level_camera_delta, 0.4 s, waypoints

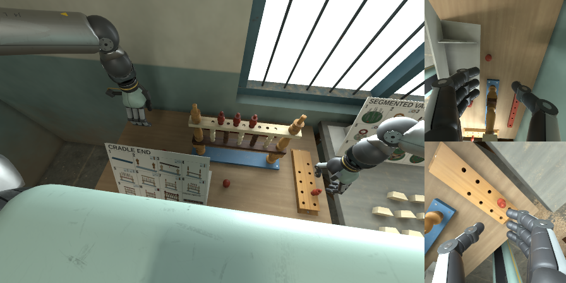R 451 643 189, 4 100 -6, 60 -7 -80, 40, tips 0 -29 145, 23 28 147, 0 28 146, -23 28 147. L -267 519 419, 0 100 0, 13 0 99, 59, tips 0 39 145, 23 -36 147, 0 -37 146, -23 -37 147. Base. Head 8 60. Camera 1543, 0 87 50, 100 0 0

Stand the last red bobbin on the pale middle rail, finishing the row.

R525547486500500500500t500501500i500500500m500500500r500500500 L500500500500500500499t500500500i500500500m500500500r500500500 B500500500
